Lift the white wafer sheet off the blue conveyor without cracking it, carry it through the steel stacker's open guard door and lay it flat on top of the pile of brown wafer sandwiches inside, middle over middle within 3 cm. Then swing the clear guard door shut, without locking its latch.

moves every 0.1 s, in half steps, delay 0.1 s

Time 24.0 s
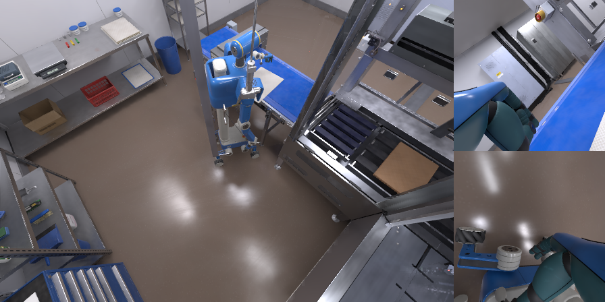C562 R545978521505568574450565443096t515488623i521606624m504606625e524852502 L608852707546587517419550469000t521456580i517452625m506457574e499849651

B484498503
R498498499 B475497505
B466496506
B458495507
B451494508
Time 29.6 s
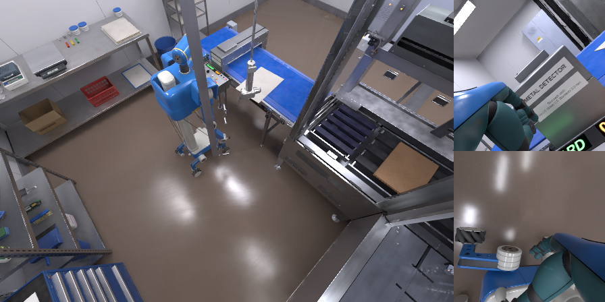C562 R458978526472568568480565427096t515488623i521606624m504606625e447852500 L432852720534587536441550437000t521456580i520440628m505448597e360849623

Li501493501m500499505
Li500493501m500499505
Li500493501m500499505
Li500493500m500499505
L497498500i500493500m500498505
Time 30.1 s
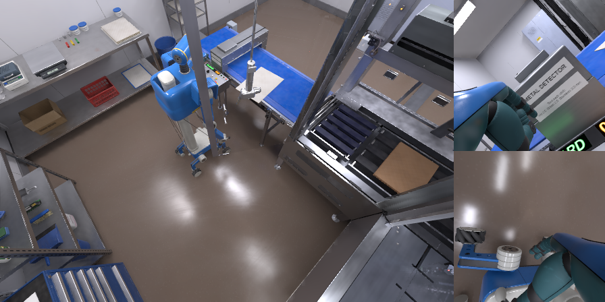C562 R458978526472568568480565427096t515488623i521606624m504606625e447852500 L432852720534587536441550437002t521456580i521432629m505447605e360849623

Li500493500m499498505
Li501493500m499498504
Li501493500m500498504
Li501493500m500498504
Li500493500m500497504
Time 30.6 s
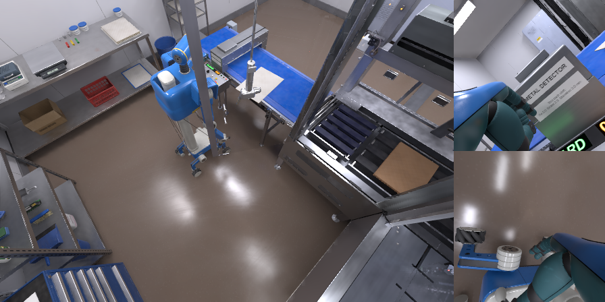C562 R458978526472568568480565427096t515488623i521606624m504606625e447852500 L432852721534587536441550437005t521456580i521428629m504444613e359849623

L512496476509508508500i500493500m500497504
L533496434524522522500i500493500m500497504
L555492400538536533500i501493500m500497504
L566490386544544538500m500497504
L571486390544546535500m500497504
